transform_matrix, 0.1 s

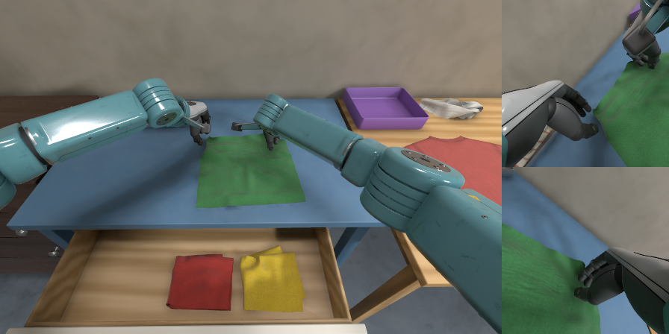R 726 -63 796, 8 -2 -100, 96 -26 9, 13, tips 15 33 124, 21 61 126, 4 61 125. L 691 135 856, 14 -3 -99, -98 17 -14, 26, tips 15 -26 125, 21 -67 125, 4 -67 125. Base. Head 0 47. Camera 185 0 1271, 68 0 -73, 0 -100 0
right matrix: 0.258 0.962 0.084 0.726 0.966 -0.258 -0.018 -0.063 0.004 0.085 -0.996 0.796; gripper: 0.013; thumb: 0.015 0.033 0.124; index: 0.021 0.061 0.126; middle: 0.004 0.061 0.125
left matrix: -0.172 -0.976 0.137 0.691 -0.985 0.170 -0.026 0.135 0.002 -0.140 -0.990 0.856; gripper: 0.026; thumb: 0.015 -0.026 0.125; index: 0.021 -0.067 0.125; middle: 0.004 -0.067 0.125
base: 0.000 0.000 0.000
head: 0.002 0.821

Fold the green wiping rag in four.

right matrix: 0.259 0.962 0.085 0.726 0.966 -0.258 -0.019 -0.063 0.004 0.087 -0.996 0.795; gripper: 0.017; thumb: 0.015 0.029 0.124; index: 0.021 0.064 0.126; middle: 0.004 0.064 0.125
left matrix: -0.171 -0.976 0.137 0.691 -0.985 0.169 -0.026 0.135 0.003 -0.139 -0.990 0.856
